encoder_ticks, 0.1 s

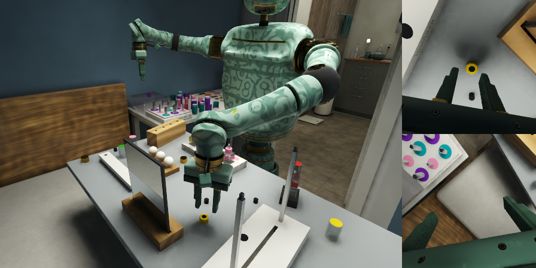R joints 106 88 -84 111 142 -129 95, 377 -465 1056, -1 0 -100, 42 91 0, 110. L joints 93 30 -107 60 120 -83 -98, 606 266 858, 1 0 -100, 48 -88 0, 36. Torso joints 313. Base. Camera 946 617 1275, -61 -68 -41, -75 66 2
3252,3049,1087,3313,3661,584,3128,110,3104,2393,832,2733,3410,1099,938,36,313,0,0,2048

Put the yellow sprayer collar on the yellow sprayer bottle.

3251,3049,1087,3313,3660,584,3128,110,3081,2376,837,2704,3399,1113,923,40,313,0,0,2048
